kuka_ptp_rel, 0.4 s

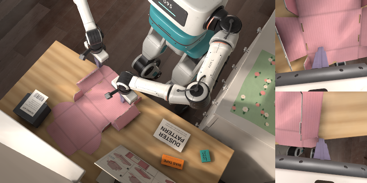R joints 79 38 -97 104 -102 79 -111, 429 -154 15, 0 -1 -100, -2 -100 1, 0. L joints 86 24 -106 91 -92 68 -114, 466 74 15, 0 -8 -100, -1 -100 8, 0. Torso joints 323. Base. Camera 786 477 1338, -28 -27 -92, -73 68 2

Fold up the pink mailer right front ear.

R: PTP_REL {A1 2.37, A2 -1.61, A3 1.71, A4 0.63, A5 2.50, A6 2.92, A7 1.57}
L: PTP_REL {A1 -0.04, A2 0.01, A3 0.01, A4 -0.09, A5 0.05, A6 -0.02, A7 -0.12}
